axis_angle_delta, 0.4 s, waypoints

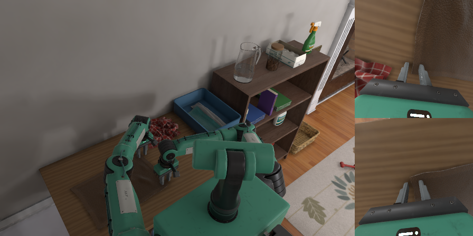R 489 -143 19, 0 5 -100, 0 100 5, 28. L 694 -146 21, 0 4 -100, 1 100 4, 28. Base. Camera -177 371 1158, 57 -49 -66, -62 -78 4

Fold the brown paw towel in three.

right position: 0.0 0.0 -0.3; rotation: 0.16 -0.90 -0.40 0.1
left position: 0.0 0.0 -0.4
base: 0.0 0.0 0.0
